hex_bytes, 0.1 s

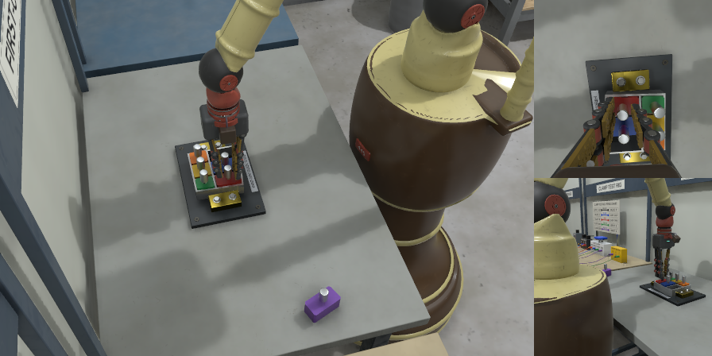R -83 962 826, 0 100 0, -98 0 -21, 26. Camera 1866, 0 77 64, 100 0 0

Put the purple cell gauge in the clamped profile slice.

8A87AC772800800800AB3
